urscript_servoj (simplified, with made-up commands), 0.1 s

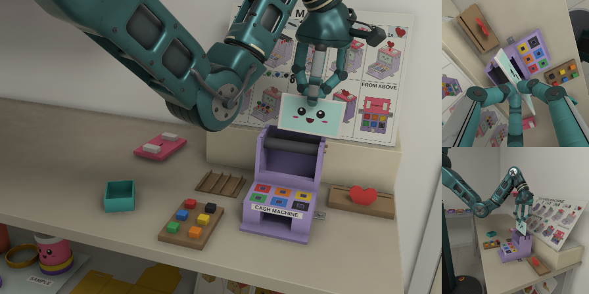R joints -12 39 105 -19 -110 -161, 549 69 231, -5 2 -100, -94 32 5, 0, tips 0 -7 151, 10 6 152, -6 3 151. Torso joints 662. Base. Camera 31 -450 456, 49 77 -42, 85 -52 3
servoj([-0.2063, 0.6802, 1.8381, -0.3327, -1.9261, -2.8151])
rq_move(255)
set_thumb([0.000, -0.007, 0.151])
set_index([0.010, 0.006, 0.152])
set_middle([-0.006, 0.003, 0.151])
set_torso([0.662])
set_base([0.000, 0.000, 0.0000])

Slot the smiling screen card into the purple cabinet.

servoj([-0.2532, 0.6332, 1.8995, -0.3613, -1.9627, -2.7936])
rq_move(228)
set_thumb([0.000, 0.011, 0.140])
set_index([-0.015, -0.009, 0.133])
set_middle([0.017, -0.010, 0.132])
set_base([0.000, 0.000, 0.0001])
